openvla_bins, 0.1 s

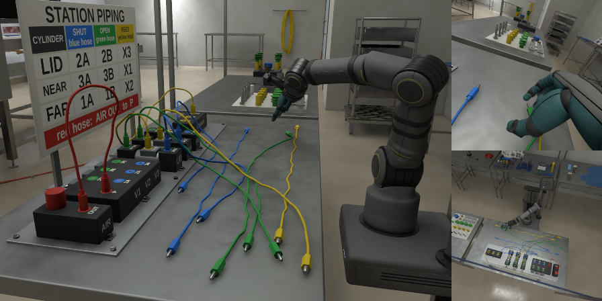R 163 -110 1241, -38 75 55, 45 -37 82, 25, tips 13 13 105, 13 65 105, 5 36 63. Base. Camera 357, 0 -95 -31

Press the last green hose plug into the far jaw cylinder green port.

129 127 128 128 117 119 80 128 128 128 128 128 128 128 128 128 128 128 128
